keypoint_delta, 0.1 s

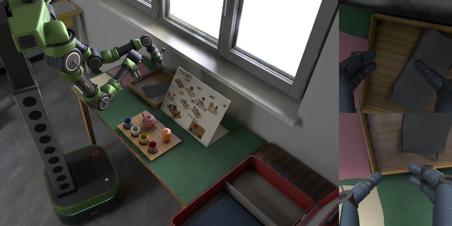R -223 1221 1625, 13 98 16, 61 5 -79, 42, tips 0 -30 146, 12 29 147, -12 29 147. L -69 1219 1732, 12 95 30, 72 12 -68, 61, tips 0 39 146, 12 -39 147, -12 -39 147. Base. Camera 1338, 0 69 73, 100 0 0

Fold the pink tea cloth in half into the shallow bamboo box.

R464503545493502498495502488t500498500i500503500m500502500 L459503554488502492497507482t500495500i500504499m500504499 B500500500
